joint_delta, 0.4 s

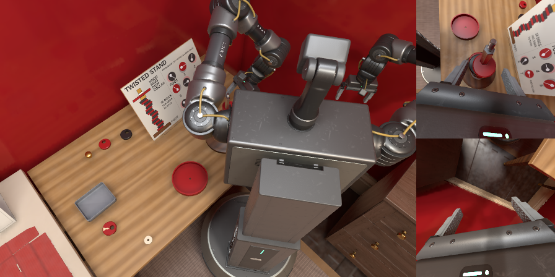R joints 99 44 -114 104 -72 2 150, 505 -329 187, 0 0 -100, 0 100 0, 110. L joints 112 -1 -128 115 -73 37 136, 354 190 251, -36 51 -78, 81 58 0, 76. Torso joints 744. Base. Camera -400 162 1210, 50 9 -86, 16 -99 -1

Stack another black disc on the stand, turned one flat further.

R499499500499501499500500 L530437432374490476259500 T501 B500500500
